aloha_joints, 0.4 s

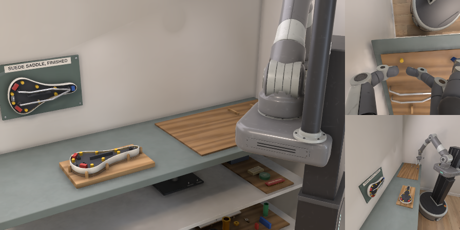R joints 80 47 -6 93 -6 46 -153, 114 -587 65, 0 1 -100, 62 78 0, 16, tips 0 -21 158, 30 125 157, 0 18 160, -30 125 157. Torso joints 862. Base. Camera -241 1350 803, 42 -83 -37, -89 -46 -1
[1.404, 0.826, -0.102, 1.632, -0.098, 0.810, -2.672, 0.10, 0.000, -0.021, 0.158, 0.030, 0.125, 0.157, 0.000, 0.018, 0.160, -0.030, 0.125, 0.157, 0.862, 0.000, 0.000, 0.000]

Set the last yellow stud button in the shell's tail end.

[1.405, 0.833, -0.101, 1.638, -0.092, 0.788, -2.664, 0.10, 0.000, -0.021, 0.158, 0.030, 0.125, 0.157, 0.000, 0.018, 0.160, -0.030, 0.125, 0.157, 0.862, 0.000, 0.000, 0.000]
